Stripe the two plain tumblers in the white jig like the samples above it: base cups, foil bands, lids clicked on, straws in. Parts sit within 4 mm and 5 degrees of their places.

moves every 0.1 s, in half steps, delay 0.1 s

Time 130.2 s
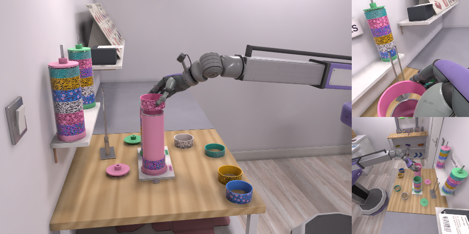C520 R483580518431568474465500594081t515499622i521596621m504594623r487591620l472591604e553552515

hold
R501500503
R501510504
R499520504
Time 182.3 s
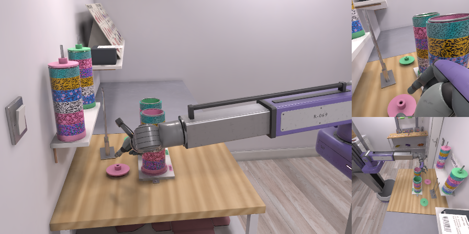C520 R456621497433567532540496592019t515521622i515573623m506536587r491531578l482532570e505589460

R489556549499536508500
R492548542500532506500
R494538534499524504500
R497520520499514502500
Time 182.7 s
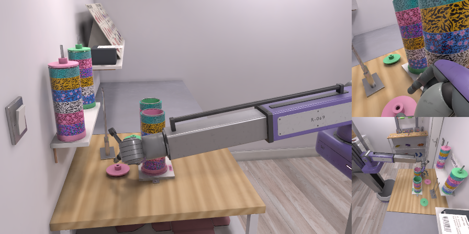C520 R454632506439564546559499580019t515521622i515573623m506536587r491531578l482532570e493600464

hold
hold
hold
R493512508498500499500
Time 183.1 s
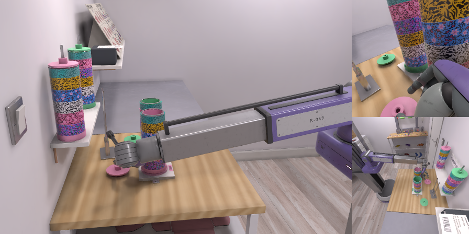C520 R453636509442564551566500575019t515521622i515573623m506536587r491531578l482532570e490603466

R486526514
R483532519
R483530517
R484528515
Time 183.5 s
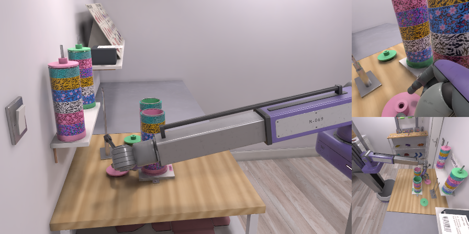C520 R450641512443564551567500575019t515521622i515573623m506536587r491531578l482532570e487606468

R486524514
R492514510
hold
hold
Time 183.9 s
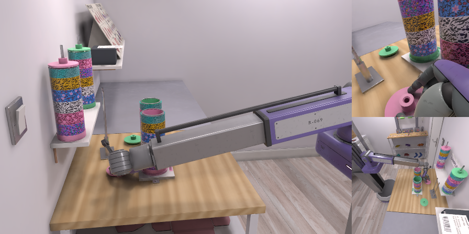C520 R448646514443564551566500575019t516521622i515573623m506536587r491531578l482532570e484611470

Rt499504500i500496500
Rt499507500i500492500
Rt499510500
Rt499510500i500494500
Rt499505500i500499500
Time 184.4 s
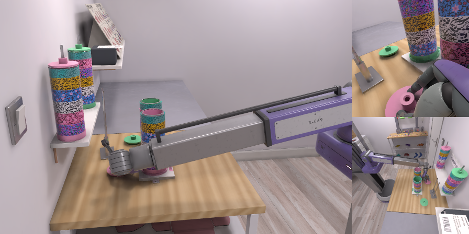C520 R448646514443564551566500575011t516526622i515568623m506536587r491531578l482532570e484611470

Ri500498500
Rt500507497i501490498m500500498r500500498l501500499
Rt501515494i503481496m500498496r500499496l501499497
Rt501518493i503479495m500498496l502499496
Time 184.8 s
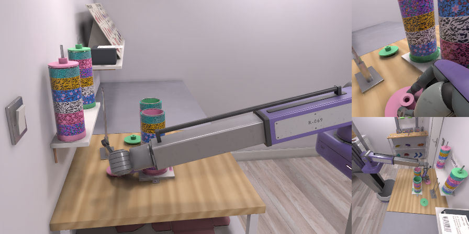C520 R448646514443564551566500575006t516531623i515567623m506536587r491531578l482532570e484611470

Rt500511496i502488498m500498496r500499496l502499496
Rt500510497i501492499m501498496r500499496l502500496
Ri501493499m501498496r500499496l501499496
Rm501499496r500499496l501499496
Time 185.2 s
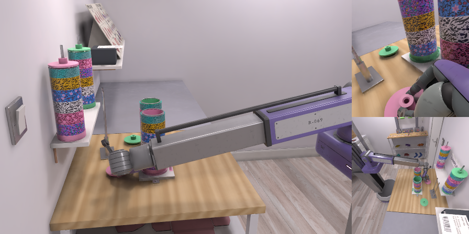C520 R448646514443564551566500575003t516530622i516563622m506534582r492530574l483531565e484611470

Rm500499496r500499496l501499496
Rm500499496r500499496l501500497
Rm500499496r500499496l501500498
Rm500499496r500499496l500501498
hold
Rm500500497r500500496l500501499
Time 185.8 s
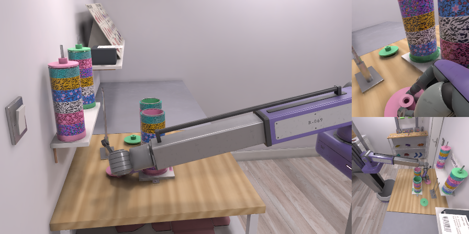C520 R448646514443564551566500575002t516530622i516563622m507531573r492528567l483530558e484611470

R502494501
R502478501
R503458497t501511496m500501498r500501498l501500500
R508430490
R511408481
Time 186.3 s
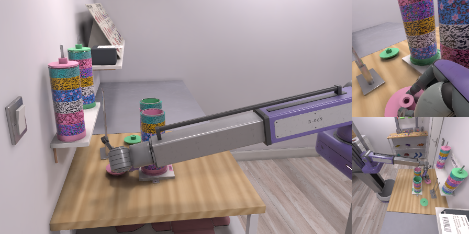C520 R448643514443564551566500575003t515530622i516563622m507532572r492528565l483531557e485607470

R511392474
R512386472t501512496i501491498r499500498
R514382473t502514495i502489497
R513382475t502516495i502486497
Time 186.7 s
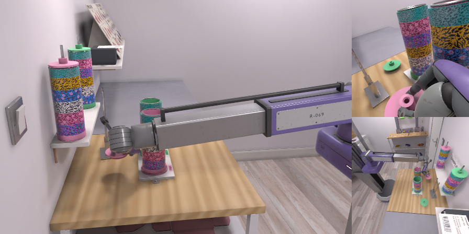C520 R450622509443565550566500575003t516530622i515564622m507532570r492529564l483531557e487589466

R516384478t502517494i502483496
R522384487t502519493i503481495
R531384503t502521492i503479494
R538388518
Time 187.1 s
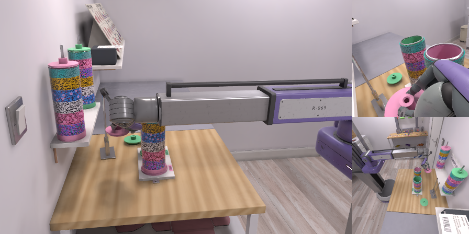C520 R453598504443565550566500575002t516531622i516564622m507532570r492529564l483531557e490569462

R546398538
R555412556
R560432575499500502500
R565448587
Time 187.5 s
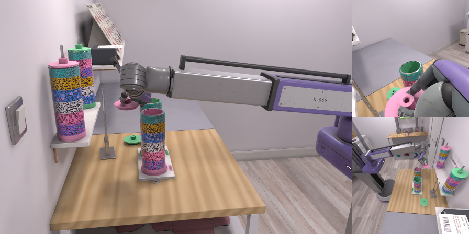C520 R462577511443565550566501575002t516531622i515563622m507532570r492529564l483531557e499551468

R566466596
R565480597
R564492601
R563500603t502515495i502486497
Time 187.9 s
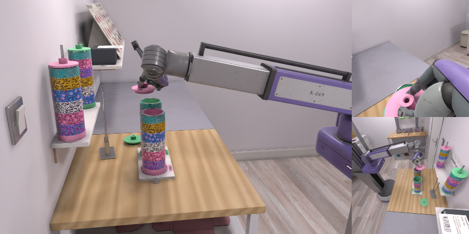C520 R475570529442565550566502575002t516531622i515563622m507532570r492529564l483531557e512545484

R563510603t502512496i502489498
R564520601t501510497i501491498
R563534597500502500500t501513496i502489498
R560546589t501515495i502486497
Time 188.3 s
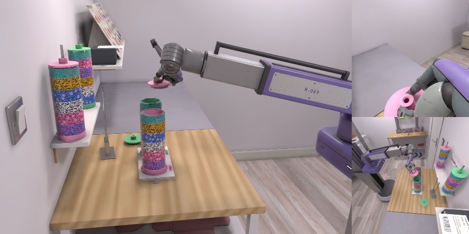C520 R488572550442564550566501575003t517531622i516564622m507532570r492529564l483531557e525547502

R557562580t501518493i502484496
R552578569t502520492i503482495
R544592556t502522491i503480494
R536600542
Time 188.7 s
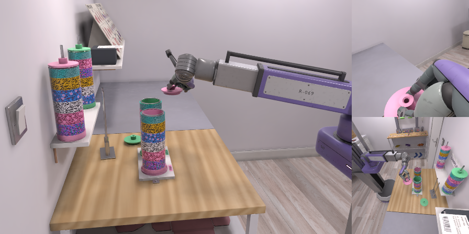C520 R498582565442564550566502575002t516531622i516563622m507532570r492529564l483531557e536558515

R532608530i503479494
R525612519
R520614509
R515616501
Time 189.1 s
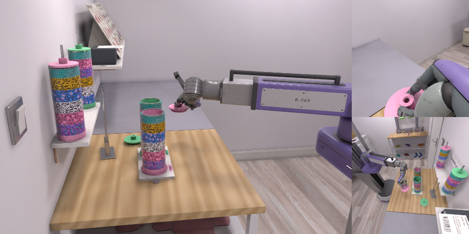C520 R505606574442564550567501575002t517531622i516563622m507532570r492529564l483531557e542576521

R513618498
R511616498
R511604498
R510590497
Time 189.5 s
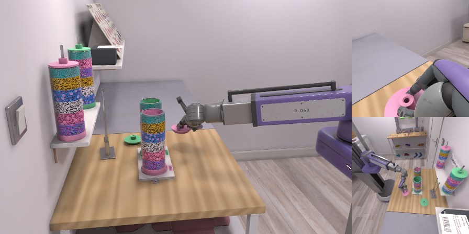C520 R508630574442564551567501575002t517531622i516563622m507532570r492529564l483531557e544596521

R505564498497500501500
R503542499t501516494i502484496r500500499
R500520500t501506498i501495499l500500501
Rt500499500i500501500r499500500l499500500
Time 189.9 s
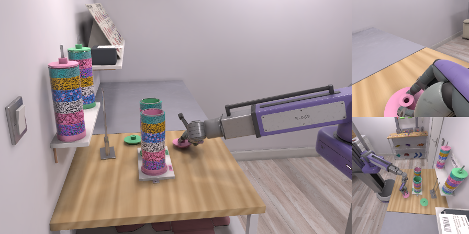C520 R509645574442564550567502574002t517531622i516563622m507532570r492529564l483531557e545608521

Rr499500500l501500500
Rt500499500i500501500r500500499l501500500
Rr501500500l501500500
Rt500498500i499503501
Rt500494500i499508501m500500504r500500503l500500502
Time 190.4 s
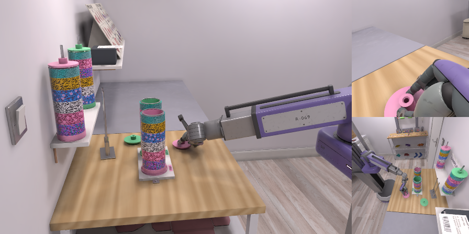C520 R509646574442564550567502574005t516529622i516565623m507532570r492529565l483531556e545609521

Rt499490500i499513500m500501507r499499505l500500508
Rt499492500i499514500m499502512r499502509l500500507
Ri499512499r499502507l500501509
Ri499508499m499502506r500501504l500501506
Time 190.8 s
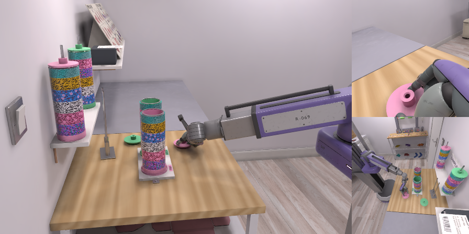C520 R509646573442564550567502575019t516521622i515575623m507533577r492528570l483530562e544609521

Rm500501503r500501503l500501505
Rm500501503r500501503l500501504
Ri499501500m500501503
Ri499500500m500501503
Ri499498500m500501502l500501502
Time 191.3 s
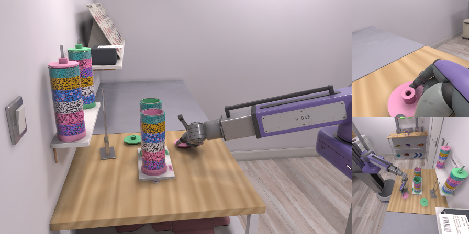C520 R509646574442564550567502574025t515519622i515581623m506536586r492531578l482532569e544609521

Ri499497500
Ri499496500
Ri499496500
R502498501i500495500
R502482501t500510498i501486499m500499497r500499497l501500498
R503462499500498500500t501514497i502483499m500498496r500499496l501499496
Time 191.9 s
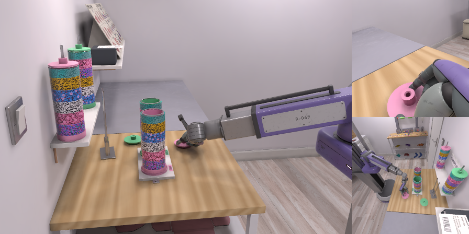C520 R509646574442564550567502574024t515519622i515579623m506536586r492531578l482532570e545609521

R510452491503488497500t501518495i502481497m500498496r500499496l502499496
R519452483509478493500t499494502i499507501m500501503r500501502l500501502
R528464476512470489500m500501503l500501502
R528478474512466489500t499487503
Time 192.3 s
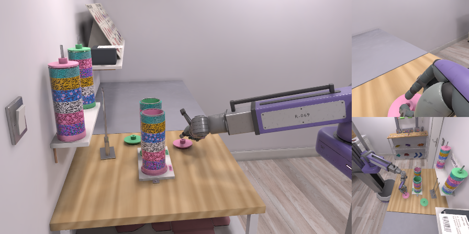C520 R511638572440564547561498579000t516533619i516561621m506534583r492531575l483531567e549602519

R515486476512464489500m500501501l500500502
R499486480512462489500
R478486484512464489500
R466484488512464489500
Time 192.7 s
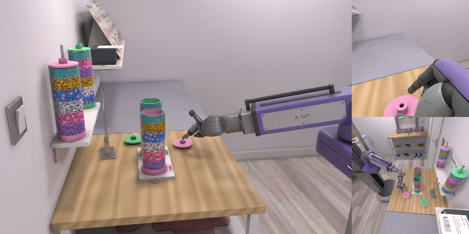C520 R514634567435566539542488590020t515520622i515574623m506536586r492532578l482532569e561601517

R461486490512464489500
R465484492512464489500
R467484492512462489500
R468484495512464489500
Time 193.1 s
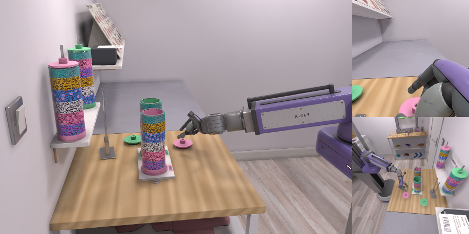C520 R507632564432568527517478596021t515520622i515575623m506536587r492532579l482532570e562599518

R470486496512464489500
R474486495512464489500
R480484497512464489500
R482484498512464489500
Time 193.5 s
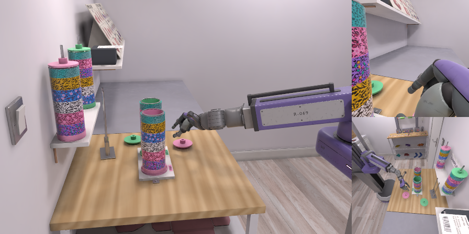C520 R499629562433572515486468594021t515520622i515575623m506536587r492532579l482532570e563597523

R487484502512464489500
R491486501512464489500
R497484503512464489500
R499484502512464489500
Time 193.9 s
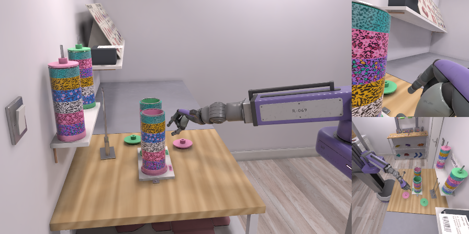C520 R496626561436577504461463584021t515520622i515575623m506536587r492532579l482532570e565595529

R503484503512464489500
R508486503512466489500
R511486500512464489500
R514486496512464489500
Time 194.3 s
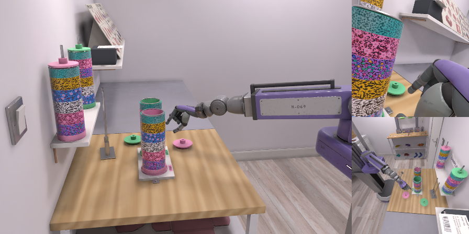C520 R497623562442582496439460568021t515520622i515575623m506536587r492532579l482532570e567591537

R517484495512462489500
R520482492512462489500
R524484492513462488500
R526486488513462488500
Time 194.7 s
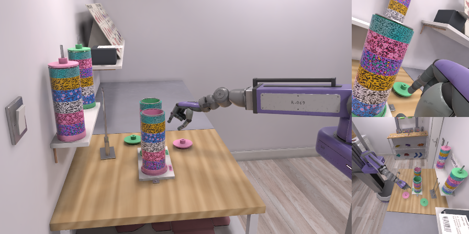C520 R501620561451586490421460547021t515520622i515575623m506536587r492532579l482532570e570586544

R527486484512464489500
R528488480512464489500
R530488477511464487500
R528490474511462487500
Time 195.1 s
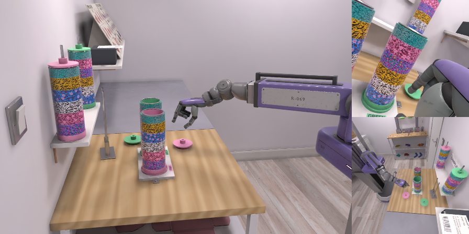C520 R506618558461591487409464522021t515520622i515575623m506536587r492532579l482532570e573581548

R528492470511464487500
R527492467512464489500
R526494463513464488500
R525496460511464487500
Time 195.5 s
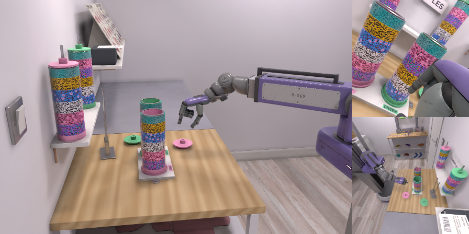C520 R512616551472595486404471494021t515520622i515575623m506536587r492532579l482532570e574577549

R522498455511464487500
R522500450511462487500
R523504449513462488500
R521508448512464489500
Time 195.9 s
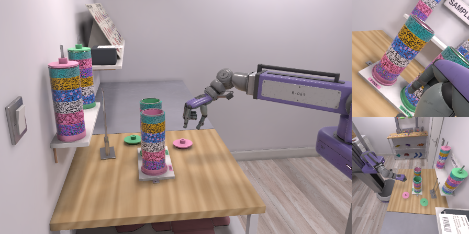C520 R518616542484598489407481468021t515520622i515575623m506536587r492532579l482532570e572573547

R521514448510464489500
R519520445511466487500
R519538447511466487500
R516556450510468489500
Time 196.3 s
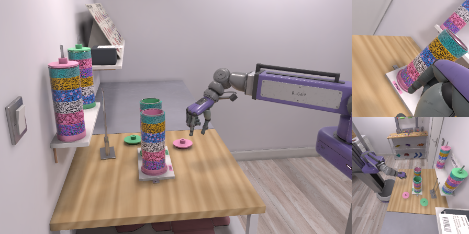C520 R522619532494600495417492444021t515520622i515575623m506536587r492532579l482532570e568572541

R506562464506478494500
R495550483503490497500
R492530497
R496512501
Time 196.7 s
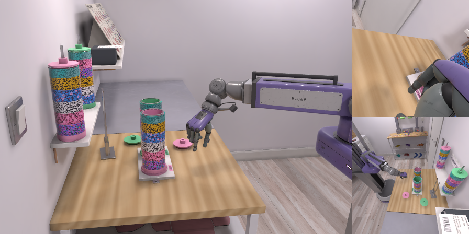C520 R524629525499600500427499432021t515520622i515575623m506536587r492532579l482532570e565579536

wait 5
R500500500
hold
hold
hold
B500495500
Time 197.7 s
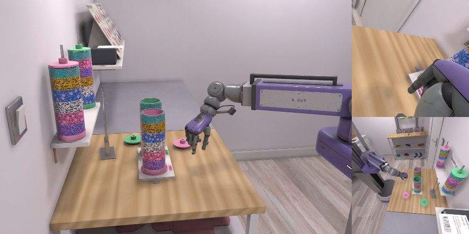C520 R523632525499600500427500431021t515520622i515575623m506536587r492532579l482532570e564581536

B501484500
B503470500
B504458500
B505447500
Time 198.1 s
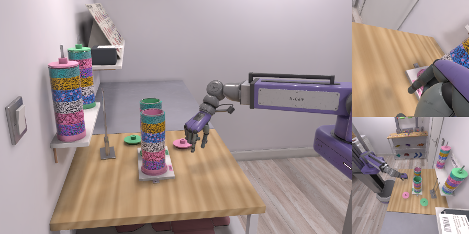C520 R522632530499600500427500431021t515520622i515575623m506536587r492532579l482532570e563581542

B506440500
B506437500
B506438500
B505443500
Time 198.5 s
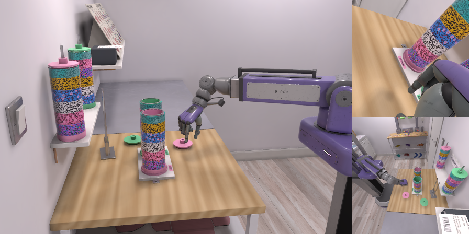C520 R517632551499600500427500431021t515520622i515575623m506536587r492532579l482532570e557581565

B505450500
B504460501
B502474501
B501488500
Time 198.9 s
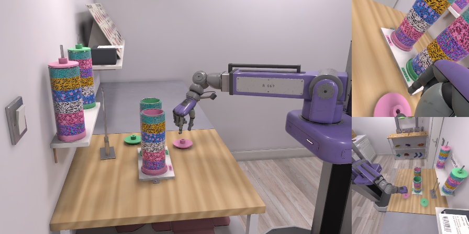C520 R510632575499600500427499431021t515520622i515575623m506536587r492532579l482532570e551581586

hold
hold
hold
hold
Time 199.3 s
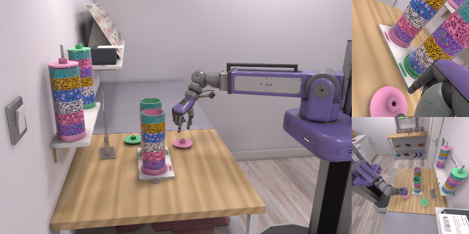C520 R510632577499600500427500431021t515520622i515575623m506536587r492532579l482532570e551581589

R499514497
R496528492
R495544490
R495552490
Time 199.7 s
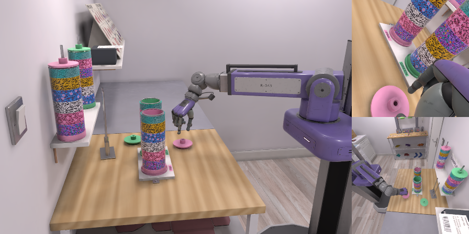C520 R509635577499600500427500431021t515520622i515575623m506536587r492532579l482532570e550583588

R498548493499500497500
R499536497
R500518500500500500500
hold
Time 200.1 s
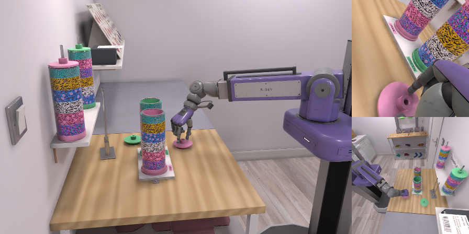C520 R508645575501600500427500431021t515520622i515575623m506536587r492532579l482532570e549590588

R502500501
Rt500502500i500494500
Rt500505500i500491499
Rt500508500i500491499
